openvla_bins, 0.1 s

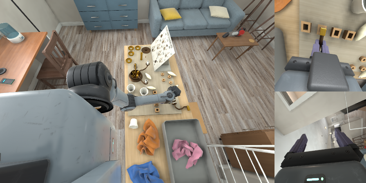R 453 483 29, 98 -11 -14, 16 20 97, 94. L 224 92 924, -22 44 87, -5 -89 44, 11. Base. Head 85 63. Camera 1757, 0 -45 -89

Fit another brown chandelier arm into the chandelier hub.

128 128 128 128 128 128 255 128 123 117 128 128 128 1 128 128 128 128 128
